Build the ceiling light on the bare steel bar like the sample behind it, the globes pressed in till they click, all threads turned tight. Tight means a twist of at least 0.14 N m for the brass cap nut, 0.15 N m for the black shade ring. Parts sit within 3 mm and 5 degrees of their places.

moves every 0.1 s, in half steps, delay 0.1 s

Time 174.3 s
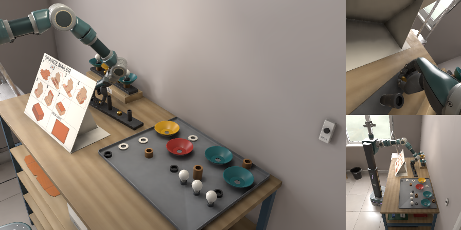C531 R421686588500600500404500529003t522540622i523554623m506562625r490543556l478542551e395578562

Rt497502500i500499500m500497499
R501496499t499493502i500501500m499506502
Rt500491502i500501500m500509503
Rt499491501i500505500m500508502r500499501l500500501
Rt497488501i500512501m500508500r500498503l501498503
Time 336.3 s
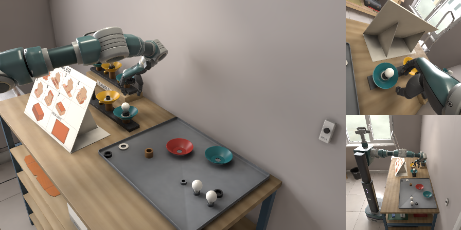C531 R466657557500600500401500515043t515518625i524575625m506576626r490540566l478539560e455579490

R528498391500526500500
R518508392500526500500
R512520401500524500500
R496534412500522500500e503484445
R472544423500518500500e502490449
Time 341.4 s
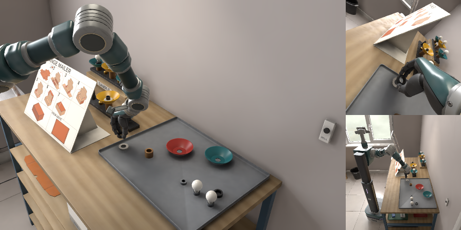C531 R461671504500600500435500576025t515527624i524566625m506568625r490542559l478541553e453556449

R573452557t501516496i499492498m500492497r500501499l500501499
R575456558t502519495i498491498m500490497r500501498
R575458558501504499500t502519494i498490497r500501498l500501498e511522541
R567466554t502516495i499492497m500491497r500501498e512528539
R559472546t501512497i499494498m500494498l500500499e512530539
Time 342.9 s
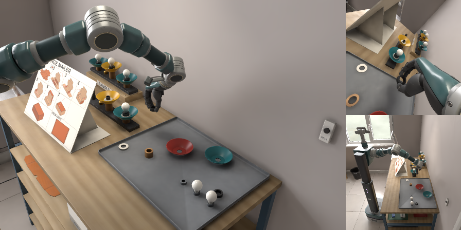C531 R488655527500600500437499578024t515527624i524565625m506567625r490543556l478541551e455561466

Rt500504499r500499503 B500500554
R494500503499500499500t501508498i499497499m500496498 B500499564
Rt501511498i499495499m500494498r500500499l500501500 B501499570
Rr500501498l500501499 B501499572
Rt501514497i499494499m499493498l500501498 B501500571
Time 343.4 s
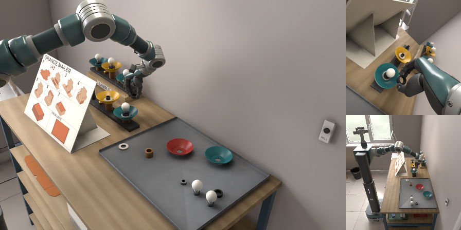C531 R463656556500600500422500562024t515528624i524565625m507567625r490542558l478541553e446561487

Rt501512497m499494498r499501498 B500500565
Rt501508498i499496499m500496499 B500500555
Rt500505499i500497499m500497499 B500500542
Rt500504499i500498499r500500501 B500500527
Rt500503499i500499499m500498499r500499502l501499502 B500500512
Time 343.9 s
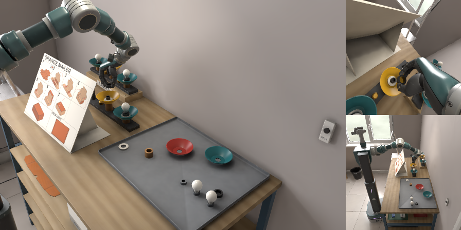C531 R434655577500600500411500545024t515527624i524565625m506567625r489543556l478542551e430561508

Rt500502500r500499503
Rt500503499r500499503l501499503
Rt501507498i499497500m500497499
Rt501512497i499496500m500495499r501500500l501500500
Rt501515496i499493499m500493498r500501498l500501498
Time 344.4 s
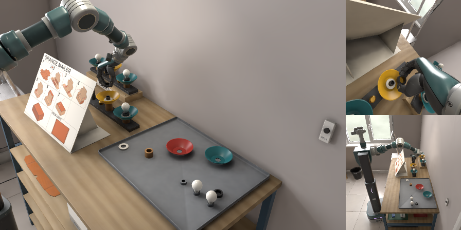C531 R433655578500600500410500544024t515527624i524566625m506567625r490542560l479540554e428561510

Rt501516496i499492498m500492497
Rt501512497i499494498m500493498r499501497
Rt501509498i499496499m500495498l500501499
Rt500506499i499497499m500496499
Rt500504499i500498499m500497499
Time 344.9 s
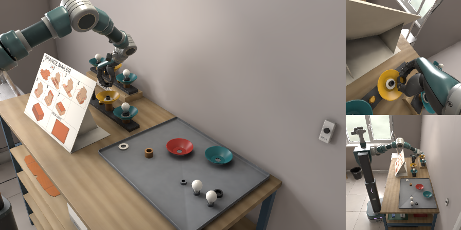C531 R433655578500600500410500544023t515528624i524565625m506567625r490543557l478542552e428561510

R497504497t500503499i500499499m500498499r500500501l501499501
R498512493t500503499r500499502l501499502
R498518490t500505499m500497499r500499503l501499502
R500520489500502500500t501510498i499496500m500495499
R500516492t502517496i499493499m500492498r501500500
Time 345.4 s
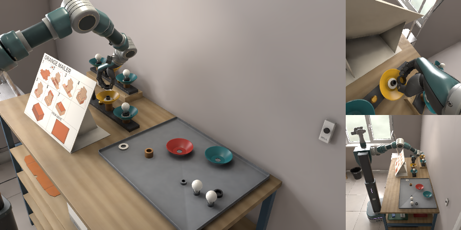C531 R433658577500600500410500544025t515527624i524566625m506567625r490542559l479541553e429562510

Rt502521493i499490497m499489496r500500498l500500499
Rt501516496i499492498m499491497r500501497l500501498
Rt501511497i499495498m500494497
Rt500507498i499497499m500495498l500501498
Rt500505499i499498500m500496499l500500499
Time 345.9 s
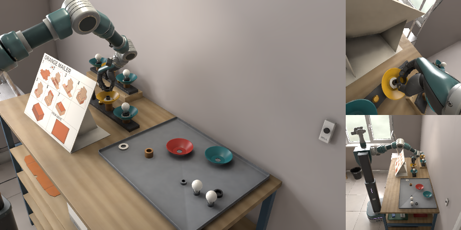C531 R433660576500600500411500545023t515528624i524565625m506567625r490543557l478542552e429563510

Rt500504499i499499500m500497499
Rt500505499i500498500r500500501l501499501
Rt500504499r500499501
Ri500499499m500498499r500499502l501499502
Rt500503499r500499502
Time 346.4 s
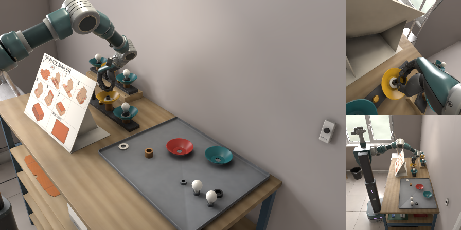C531 R434660576500600500411500545024t515527624i524565626m506568625r490542557l479541552e429562510

Rt500504499m500497499l500500502
Rt501508499i499497500m500495499
Rt501514497i499494499m500492498
Rt502522493i499490497m500489496r500501499l500500499
R497504497504500501500t501517495i499492498m500491497r500501498l500501498
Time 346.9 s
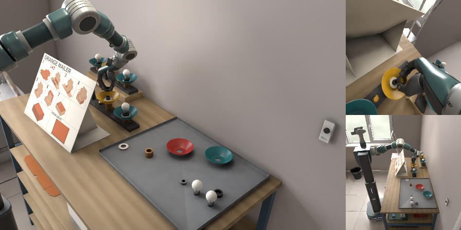C531 R434660576500600500411500545023t515529624i524565625m506567625r490542559l478541554e429562510

R498514493513500504500t501512497i499495499m500494498
R498524490520500505500t500508498i499497499m500495498r500501498l500501498
R500532489524500507500t500505499i500498500m500496499
R500532492520500505500t500504499i500498500m500497499l501500500
R497526497510500504500t500503499i500499500r500499501l501499501
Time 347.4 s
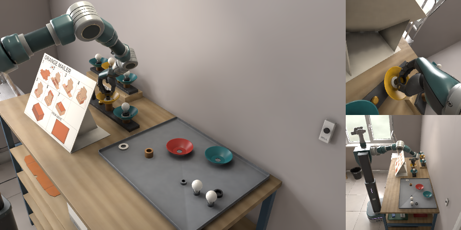C531 R434666575495599514411490544024t515528624i524565626m506568625r490543557l478542551e433567504

R494516503t500502499m500498499r500499502l501499502
R493508504i500500499r500498503l501499503
R494504506497500497500t500502500r500499503
R494502506490500496500t500506499i499498499m500497499l500499502
R494502506481500493500t501512497i499495499m500494498
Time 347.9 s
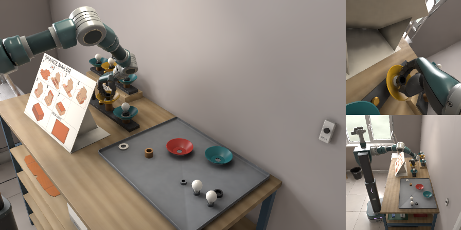C531 R433669576495599515411489544025t515526624i524566625m506568625r490541560l479540554e435570504

R493504507476500491500t501519494i499492498m500491497r500501499l500500499
R494506506479500493500r500501497l500501498
R496508501t501517495
R497508500t501515496i499494499r499501497l500501498
Rt500514496m499493498l500501498
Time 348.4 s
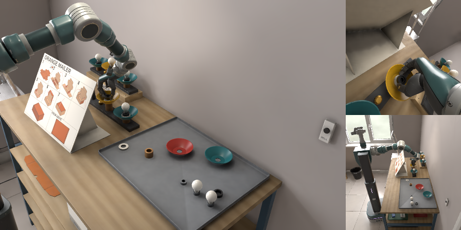C531 R433671576500600500411500545022t516528624i524564625m507566624r490542558l478541553e430569513

Ri499495499
Rt500512497m500494499
Rt500510498i499496499m500495499
R497504500499516499500t500516496i498494498m500493498
R496502499499544499500t501521493i498491497m499490496
R497500500500564500500t501522493
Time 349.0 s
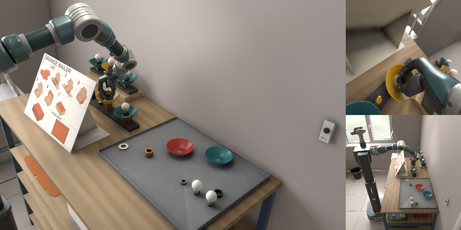C531 R433671577500600500412500548023t516528624i524564625m506566625r490543556l478542551e430569512

R497500500501572499500i499490497m500489496
R499500499501558499500t500511497i499495499m500495498
R499500499500530500500t500499500i499500500m501500500
Ri499501500m500501500
Rt501498500i500502500m500501500
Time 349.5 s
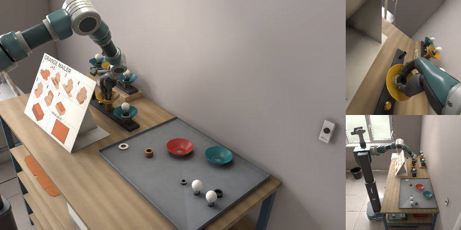C531 R433670577500600500445500583023t515528624i524565625m506567625r490543556l478542551e431562506

Rt500498500i500502500m500502500
Rt500498500i500503500m500503500
Rt500495500i500507500m500506500r500500502l501498502
Ri500507500m500504500r501497504l500499503
Rt500496500i500505500r500498506l501498506
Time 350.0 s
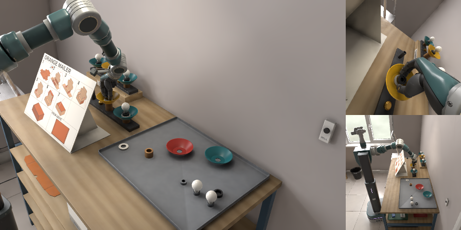C531 R433671577500600500445500584031t515524624i524569625m506571625r490543557l478541552e431562505

Ri500501500r500499503
Rr500500502l500500503
Rr500500502l500500502
R497500500500490500500
R497498500500470500500r500500502
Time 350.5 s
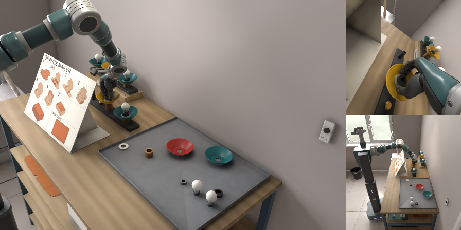C531 R433671577500600500445500584038t515520624i524574625m506573625r490541562l478540558e431562505

R497498500501444499500r500500502l501500501
R497498500501418499500r500500502
R497500500500400500500e488564555
R497500500500394500500
R496498499500392500500
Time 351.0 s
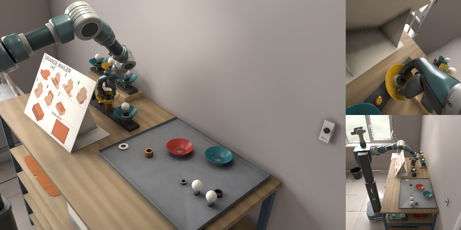C531 R433671577500600501408500540038t515520624i524573625m506573625r490541565l479539559e430570513

R494496497499392499500
R496498496499394499500
R496498496499394501500
R496498496499394501500
R494498494499394499500
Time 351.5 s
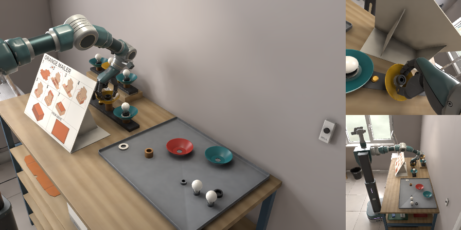C531 R433670577500600501421500439038t515520624i524573625m506573625r490541566l479539559e420585530

R496498493499392499500
R497498494500392500500
R499498496500394500500
R500498497501394499500e510484487
R500498497501394499500
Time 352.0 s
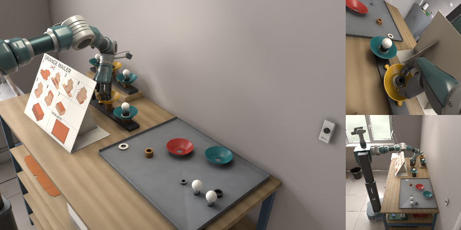C531 R433670576500600500497500400038t515520624i524573625m506573625r490541566l479539559e419584531

R500498497500394500500
R501498496500394500500
R500498497500394500500
R500496497501406499500t500501500e515464470
R499496499500430500500t500506500i500497500m500498500r500500499
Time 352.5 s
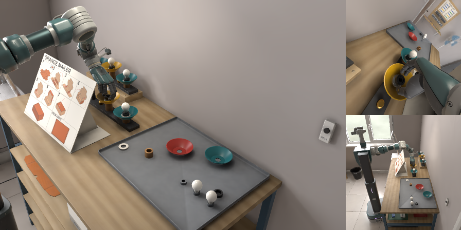C531 R433670576500600500581500442038t515520624i524573625m506573625r490541566l479539559e423574524

R499498499501458501500t500501500i500498500m500499500r500500501
R499500499500482500500t500504500i500497500m500498500r500499500
Rt501512498i499493499m500494499r500500498l500500498
Rt500502500i500499500m500500501r500500501l500499500
Rt499497501i500502500m500501501r500500501l500500501
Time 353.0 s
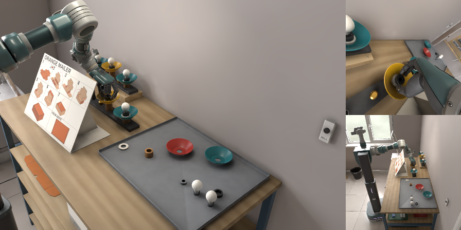C531 R433670577500600500597500474028t516526624i523569625m506569624r490540565l479539558e425569520

Rt499495501
Rt499496500
R503498497t500499500
R503498497
R501498496
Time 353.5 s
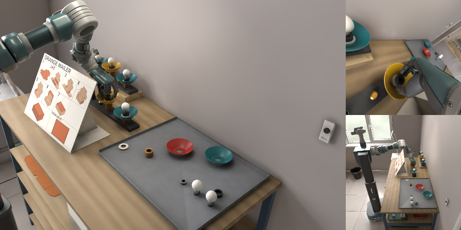C531 R433670576500600500596500474035t515522624i524571625m506571625r490540566l479539560e425569520

hold
hold
R497500500t500504500i500498500m500497500
R497502503t500506500i500496500m500495500
Rt500503500i500496500m500495500
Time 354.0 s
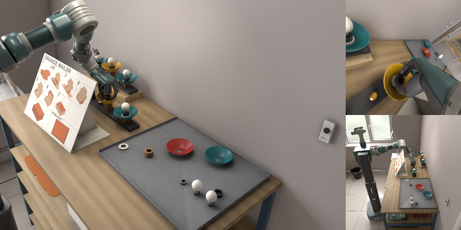C531 R433670577500600500596500474031t515524625i524570625m506569625r490540566l479539560e425569520

R500500500500502500500t500500499i500495500m500496500
R500500497500520500500t500504499i500499500m500499499
R500500497501542499500t501511497i500497499m500497498r500500498l500500498
R499500499501570499500t501514497m500497498r500500497
R500498500500594500500t502513497i499496499m500496499l501500497
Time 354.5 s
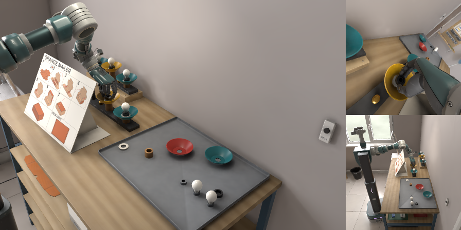C531 R433670577500600500589500454025t513526624i524566625m506565624r490540565l479539559e424571522

R500498500500606500500t504514497i499495499m500496499r500500497
R501498499500608500500t505516496i499494498m500495498r500500497l501501497
R501498499500608500500t505517496i499492498m500493498
R501498499500610500500t506519494m500492497r500500497l500500498
R501498499500610500500t506521494i499490498m499491497r500500497l500500498
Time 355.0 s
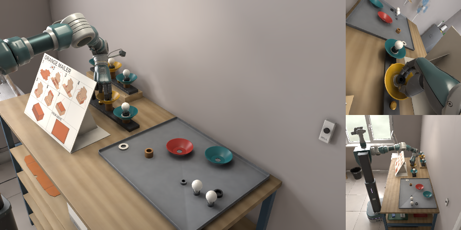C531 R433670577500600500504500400023t513528624i524567625m506565624r490540561l479540555e418584532

R503498497501608499500i499490497l500500498
R501498496501608499500r500501497l500501498e503522503
R501498496500610500500m500492497l500501498
R501498496500610500500
R501498496500608500500
